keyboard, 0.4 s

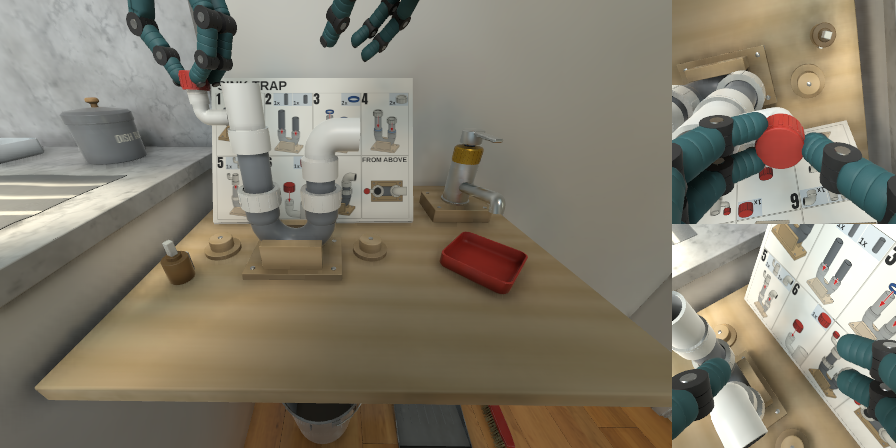R 18 -48 365, -60 70 39, 55 0 84, 62, tips 0 -40 145, 12 38 146, -12 39 146. L -163 -13 317, 0 100 -1, -96 0 27, 18, tips 0 18 145, 12 -17 146, -12 -18 146. Base. Head 1 31. Camera 256, 0 51 86, 100 0 0

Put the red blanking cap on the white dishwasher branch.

L> f2 w1 x15
